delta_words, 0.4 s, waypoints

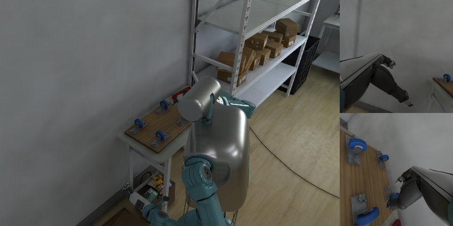R 71 1143 1498, -17 92 35, -98 -19 4, 37, tips 15 11 124, 15 83 126, 6 43 74. L -152 1153 835, -12 47 88, 91 40 -9, 96, tips 15 12 123, 21 -106 124, 4 -106 125. Base. Camera 1316, 0 63 78, 100 0 0

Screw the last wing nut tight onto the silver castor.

done
